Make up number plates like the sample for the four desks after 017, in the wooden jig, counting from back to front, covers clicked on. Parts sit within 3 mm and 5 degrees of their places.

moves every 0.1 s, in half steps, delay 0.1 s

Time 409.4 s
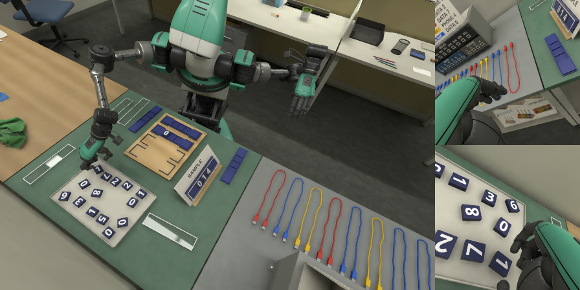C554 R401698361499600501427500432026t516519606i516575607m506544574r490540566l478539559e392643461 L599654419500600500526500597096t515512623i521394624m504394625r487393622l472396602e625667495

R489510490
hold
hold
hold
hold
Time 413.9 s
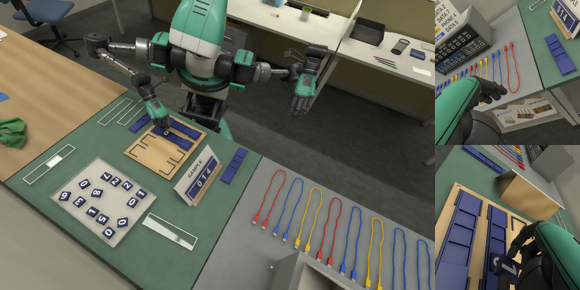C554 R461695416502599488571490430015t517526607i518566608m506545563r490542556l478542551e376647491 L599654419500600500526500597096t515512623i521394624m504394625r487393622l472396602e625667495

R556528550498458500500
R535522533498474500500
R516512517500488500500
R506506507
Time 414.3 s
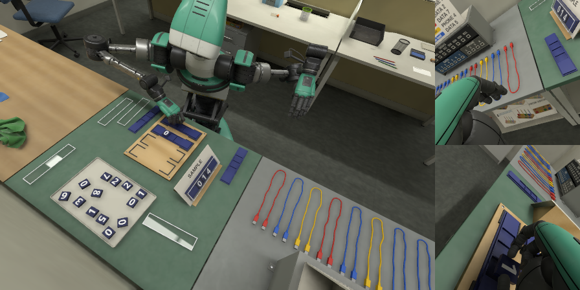C554 R471700425504599487586490451015t517526607i518566608m506545563r490542556l478542551e377647488 L599654419500600500526500597096t515512623i521394624m504394625r487393622l472396602e625667495

hold
hold
hold
R500502500501500498500
R500506500503500497500
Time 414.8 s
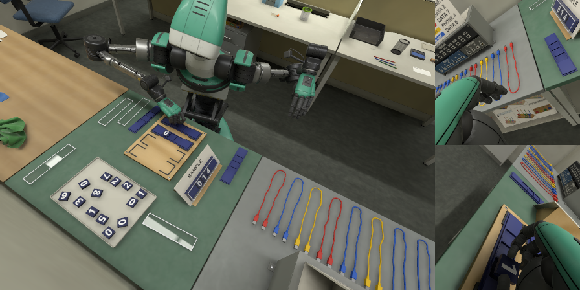C554 R471700425504599488587490451015t517526607i518566608m506545563r490542556l478542551e377648488 L599654419500600500526500597096t515512623i521394624m504394625r487393622l472396602e625667495

R500508500504500499500
R498508500
R499506502502500500500
R498504507506500500500
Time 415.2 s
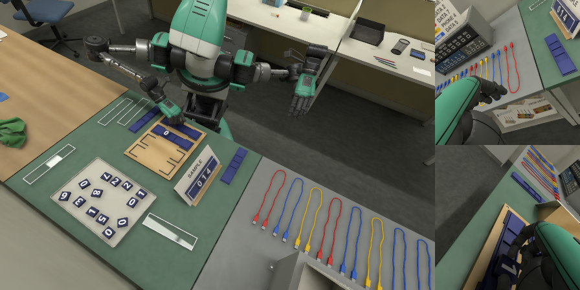C554 R471702426505599490587490451015t517526607i518566608m506545563r490542556l478542551e377648487 L599654419500600500526500597096t515512623i521394624m504394625r487393622l472396602e625667495

R500506502517500504500
R501508496527500508500
R503506495522500507500
hold
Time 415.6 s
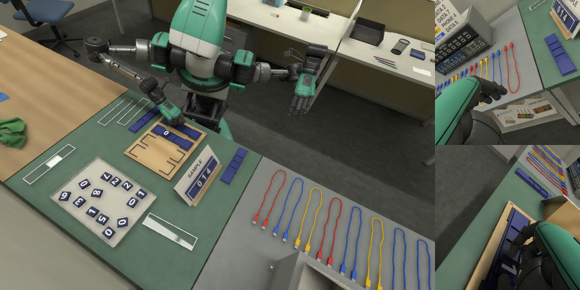C554 R471703426503600500587498450015t517526607i518566608m506545563r490542556l478542551e378648484 L599653419500600500526500597096t515512623i521394624m504394625r487393622l472396602e625667495

hold
R500500500500500500500
hold
hold
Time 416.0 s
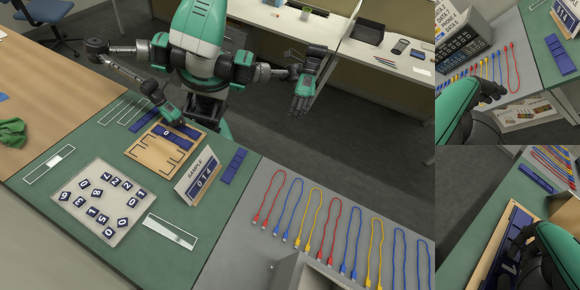C554 R471704426501600505587501450015t517526607i518566608m506545563r490542556l478542551e379647481 L599653419500600500526500597096t515512623i521394624m504394625r487393622l472396602e625667495

hold
Rt500505498i500494497r500501500
Rt500502499i500498499
Rt500499500i500501500r500499500
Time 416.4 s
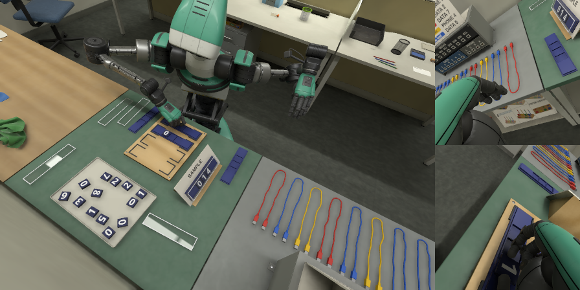C554 R471704426501600505587501450015t517526607i517566608m506545563r490542556l478542551e379647481 L599654419500600500526500597096t515512623i521394624m504394625r487393622l472396602e625667495

Rt500498500r500499500
Rt500497500i500502500
Rt500497500i500503500
Rt499495500i499507500m500499503r500499502l500499501
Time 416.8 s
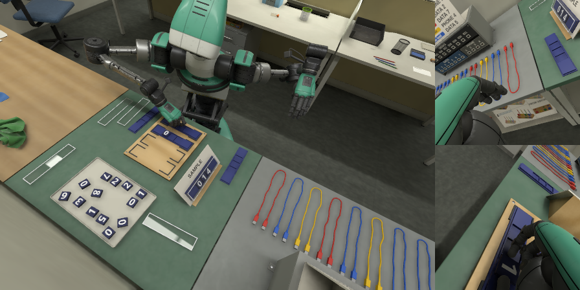C554 R471704426501600505587501450018t517524607i518568608m506545563r490542556l478542551e379647481 L599654419500600500526500597096t515512623i521394624m504394625r487393622l472396602e625667495

Rm500500506r500499506l501498505
Rm500500506l501498505
Rm500500506l501498504
R500496500i500501499m500499505r500500502l500500504
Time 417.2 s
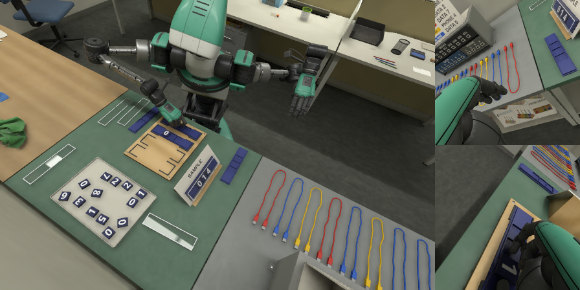C554 R471704426501600505587501450025t516519607i517574608m506544569r490541562l479539555e379647481 L599654419500600500526500597096t515512623i521394624m504394625r487393622l472396602e625667495

R500482500m500499504r500500502
R497464497500502500500m500500503r500500502
R484454477500514500500r500500502l500500501
R468454452500528502500r500500502e500476508
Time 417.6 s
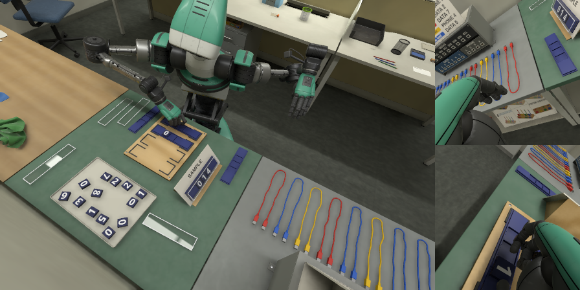C554 R471699425501600505586501449025t516519607i517575607m506543574r490541564l478539559e379646482 L599654419500600500526500597096t515512623i521394624m504394625r487393622l472396602e625667495

R450462424500544502500e504476501
R439470406500554502500e509478494
R433484395500560502500e510486483
R432488393499562504500e515482476
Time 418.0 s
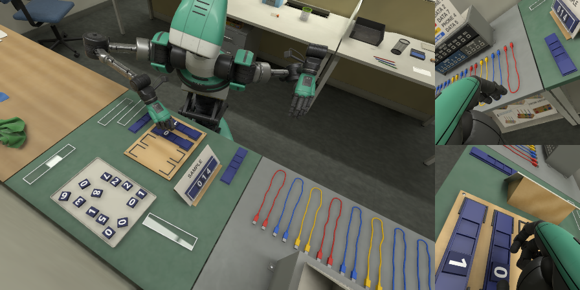C554 R460692410502600505566502425025t516519607i517575607m506544574r490540566l478539559e380642482 L599654419500600500526500597096t515512623i521394624m504394625r487393622l472396602e625667495

R432492393499564504500e517480471
R432496393499564504500e523482461
R432502393499562504500e528486454
R432506391497562505500e533488449
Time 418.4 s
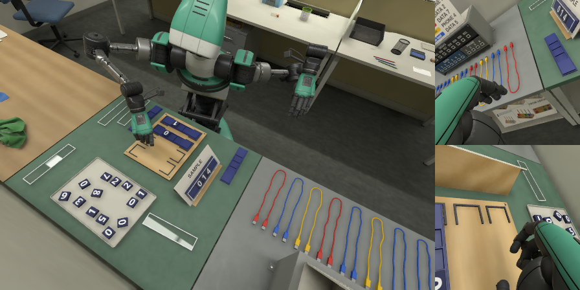C554 R447691388502600504528504404025t516519607i517575607m506544574r490540566l478539559e383639476 L599654419500600500526500597096t515512623i521394624m504394625r487393622l472396602e625667495

R430508394497562505500e538488445
R433512395497564505500e545492439
R432516393497564505500e553494433
R435524397497562505500
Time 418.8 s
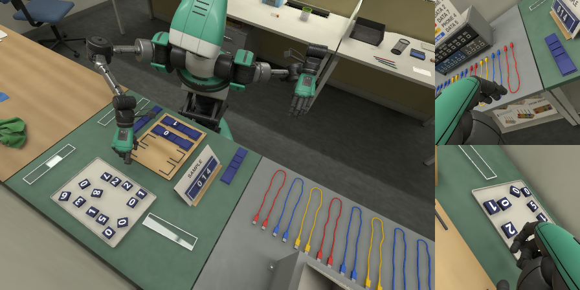C554 R433692367500600503486503401025t516519607i517575607m506544574r490540566l478539559e391637466 L599654419500600500526500597096t515512623i521394624m504394625r487393622l472396602e625667495

R441528405497554505500
R449532420497546505500
R463530443497534503500
R477526465497522503500
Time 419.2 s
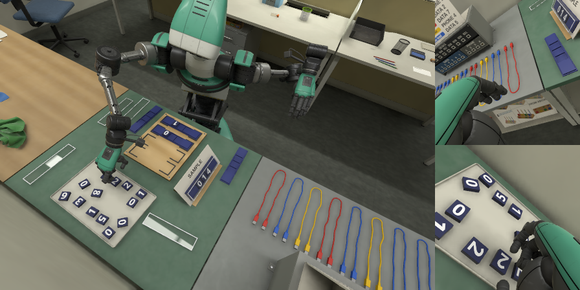C554 R421697349499600501452501412025t516519607i517575607m506544574r490540566l478539559e402639452 L599653419500600500526500597096t515512623i521394624m504394625r487393622l472396602e625667495

R489516482497510503500
R499508494499504502500
hold
hold
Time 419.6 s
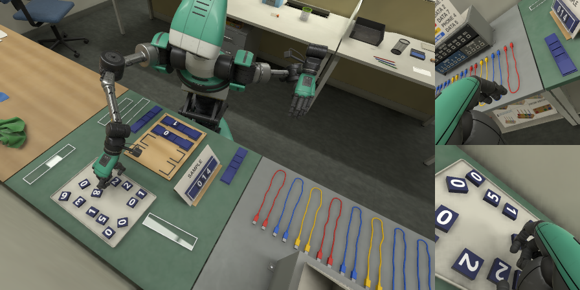C554 R419700346498600500446499416025t516519607i517575607m506544574r490540566l478539559e407642448 L599653419500600500526500597096t515512623i521394624m504394625r487393622l472396602e625667495

hold
R498516500
R498532500e500508500
R498534500e501508498
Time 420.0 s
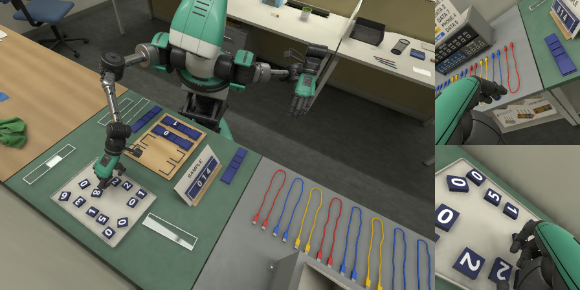C554 R419702346498600500446499416025t516519607i517575607m506544574r490540566l478539559e407643448 L599654419500600500526500597096t515512623i521394624m504394625r487393622l472396602e625667495

R500520500
hold
hold
hold
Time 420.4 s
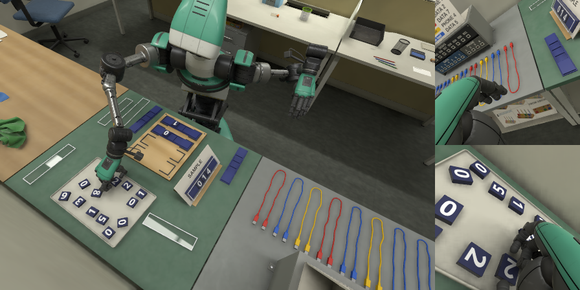C554 R419706346497600500446499416025t516519607i517575607m506544574r490540566l478539559e407644448 L599654419500600500526500597096t515512623i521394624m504394625r487393622l472396602e625667495

hold
Rt501505499i500495500
R500500500
Ri500495500
Rt500501500i501495500
Ri501495500
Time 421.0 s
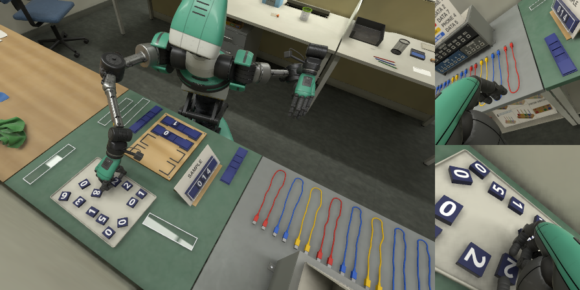C554 R419706346498600500446499416019t517523606i517570607m506544574r490540566l478539559e407644448 L599654419500600500526500597096t515512623i521394624m504394625r487393622l472396602e625667495

Rt499498500i500499500
Rt500502499i500498499m500500499r500500499
Rt500503499m500500497r500500497l501500498
R500490500t501505499i501497499
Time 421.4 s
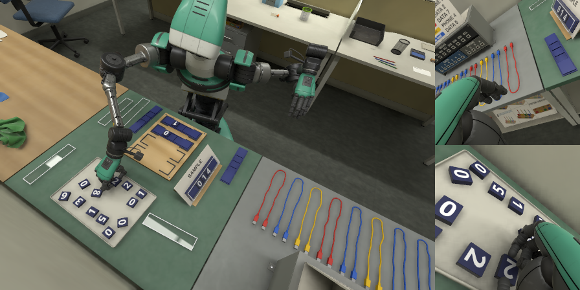C554 R419706346498600500446499416018t517522606i517568608m506544574r490540565l478539559e407644448 L599654419500600500526500597096t515512623i521394624m504394625r487393622l472396602e625667495

R500470500i501495499m500500497r500500497l501500497
R506450509500488500500t500505499i501494498m500500497r500500497
R518440524500472500500t500506498i501493497m500500497l500500498
R529442542500452498500t500507498i501492497m500500497r500500497l500500498e452472547
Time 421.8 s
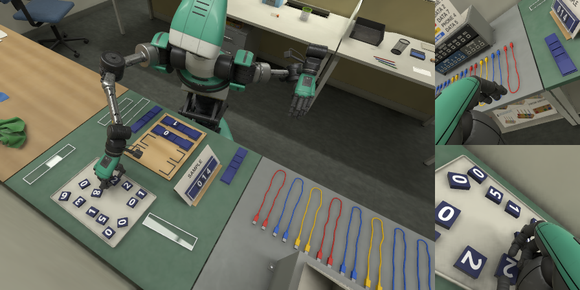C554 R420701346497600500448499414017t517524607i517568608m506544570r490540562l479539556e406642448 L599654419500600500526500597096t515512623i521394624m504394625r487393622l472396602e625667495

R541454556500434498500e442480558
R546464563500424498500t500508497m500500497r500501497l501501498e442492558
R549476566499420496500
R549482566499420496500i501492497m500500497l500501498
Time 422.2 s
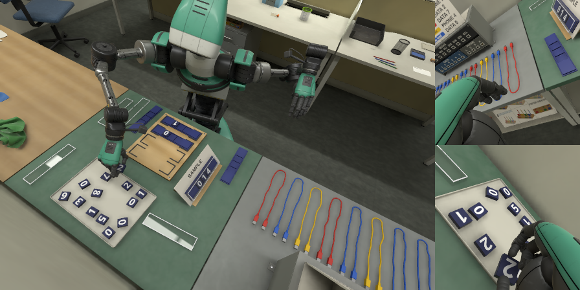C554 R427692356498600500486499401017t517524607i517568608m506544567r490540559l479540554e396638459 L599653419500600500526500597096t515512623i521394624m504394625r487393622l472396602e625666495

R547486567499420496500
R549488566501420496500m500501498r499501499
R549490566501420496500e480524519
R549494566499420496500m500501499r499501499l500501499e486524512
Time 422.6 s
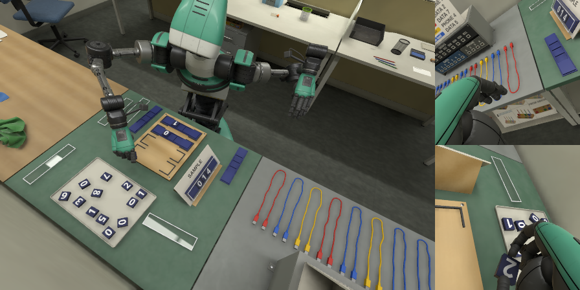C554 R437689369500600499539499408017t517524607i517568608m506544564r490541557l479541552e388643467 L599653419500600500526500597096t515512623i521394624m504394625r487393622l472396602e625667495

R549496566499420494500e491528504
R549500566499420494500e497526497
R549502566499420494500
R549502566499420496500
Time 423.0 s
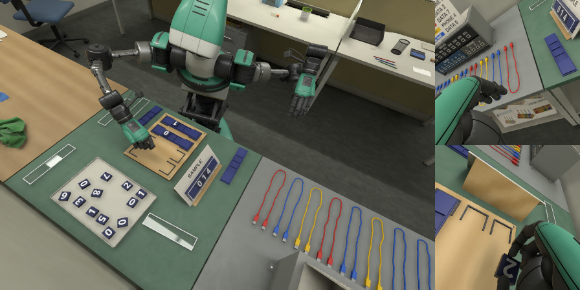C554 R447688382503600499581498442018t517524607i517568608m506545563r490542556l478541551e386648468 L599654419500600500526500597096t515512623i521394624m504394625r487393622l472396602e625667495

R549504566501420496500
R551506566500418494500e517520471
R551510566499418494500e523514468
R551512566499420494500e526514465
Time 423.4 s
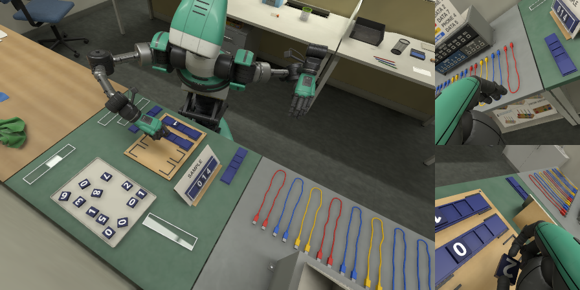C554 R457689395505600501600495493018t517524607i517568608m506545563r490542556l478541551e388652464 L599654419500600500526500597096t515512623i521394624m504394625r487393622l472396602e625667495

R551512566499420494500e530514464
R552518567499420494500e534516461
R551522566497420495500e535516460
R548528562497424495500e536518462
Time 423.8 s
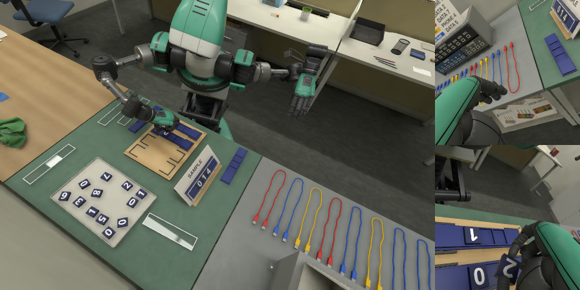C554 R467692408508600503588492546018t517524607i517568608m506545563r490542556l478541551e393654458 L599653419500600500526500597096t515512623i521394624m504394625r487393622l472396602e625667495

R543532555499432494500e537518466
R534530545499446496500
R525528533499462496500
R513524519500478498500
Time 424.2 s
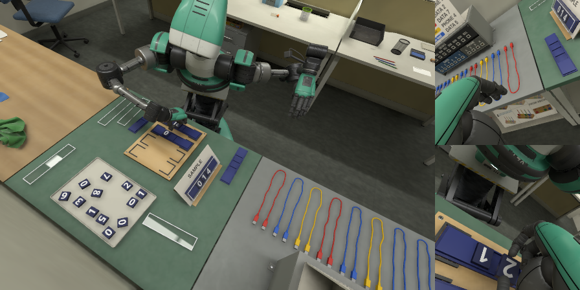C554 R476697419510599505557490581018t517524607i517568608m506545563r490542556l478541551e400658451 L599653419500600500526500597096t515512623i521394624m504394625r487393622l472396602e625666495

R506512507
hold
hold
hold
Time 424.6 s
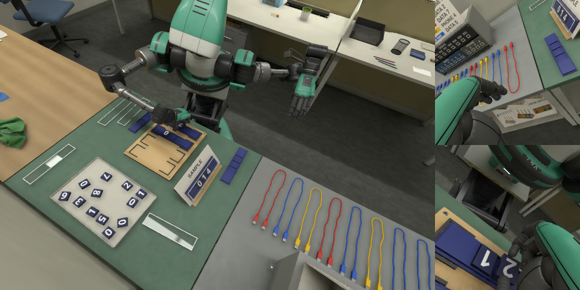C554 R478700422510599506549490587018t517524607i517568608m506545563r490542556l478541551e402659450 L599654419500600500526500597096t515512623i521394624m504394625r487393622l472396602e625666495

R500502500504498509500
R501504498508496517500
R501506498508496515500
R500508498
R496506499501500504500
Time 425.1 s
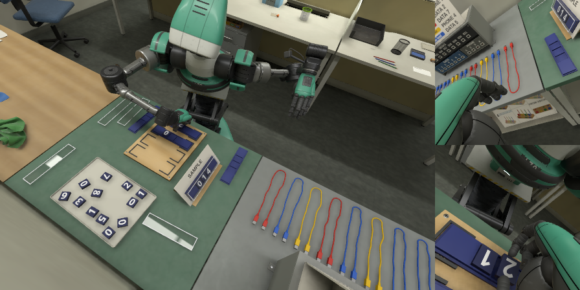C554 R477701422502599510548490587018t517524607i517568608m506545563r490542556l478541551e405659447 L599654419500600500526500597096t515512623i521394624m504394625r487393622l472396602e625666495

R494504500498500507500
R498506500494500518500
R505510503492500527500e521476486
R507508502493500522500
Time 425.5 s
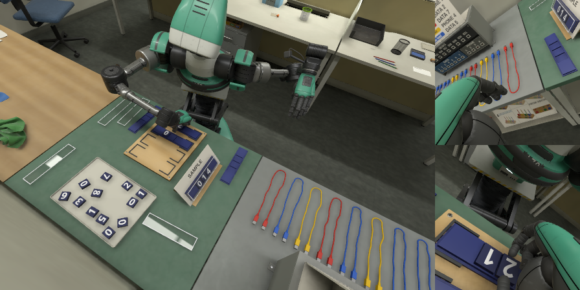C554 R476703421496600509548494587018t517524607i517568608m506545563r490542556l478541551e406658446 L599653419500600500526500597096t515512623i521394624m504394625r487393622l472396602e625666495

hold
hold
Rt500506498i501494498r500501499
Rt500502499i500498499r500501500
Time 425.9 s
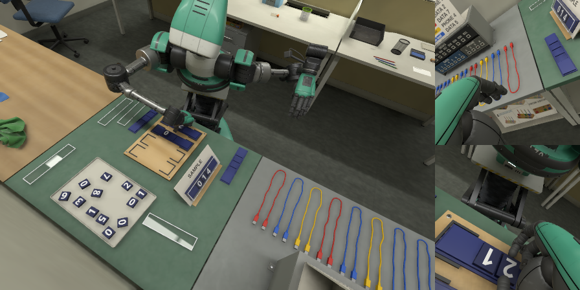C554 R477703422487599506549502587018t517524607i517568608m506545563r490542556l478541551e409655445 L599654419500600500526500597096t515512623i521394624m504394625r487393622l472396602e625666495

Rt500499500i500501500r500499500
Rt500498500r500499500
Rt500497500i500502500
Rt500497500i500503500
Rt499495500i499506500m500499502r500500502l500499501
Rt499497500m500499506l500499504
